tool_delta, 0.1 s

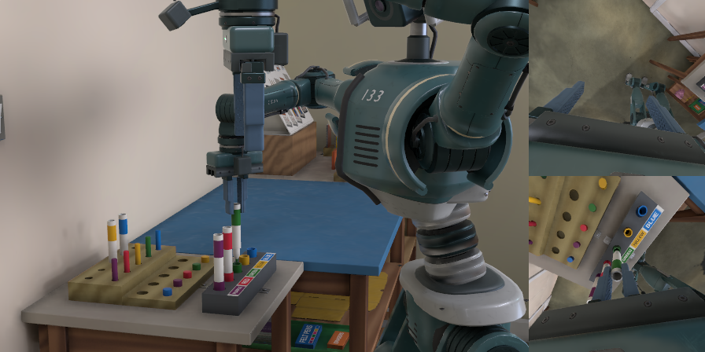R -63 388 1642, 0 100 0, 87 0 50, 17. L -20 127 914, 0 100 0, -12 0 99, 110. Base. Camera 563, 0 19 98, 100 1 0

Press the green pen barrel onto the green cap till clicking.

R501500515500500500483 L500500500 B500500500
